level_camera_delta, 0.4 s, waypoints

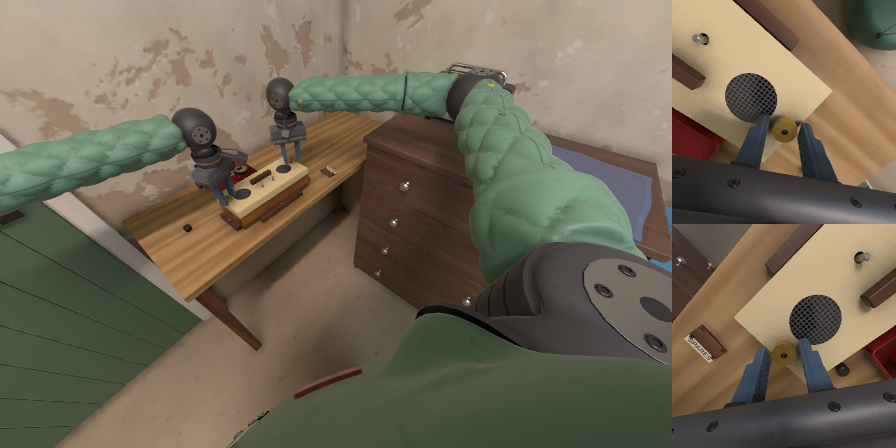R -155 454 699, 0 100 0, -93 0 -36, 33. L -321 454 497, 0 100 0, -23 0 -97, 33. Base. Head -28 49. Camera 551, 0 76 65, 100 0 0

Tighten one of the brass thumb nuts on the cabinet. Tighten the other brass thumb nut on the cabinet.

R501501500500439500467 L500501499500439500467 B500500500
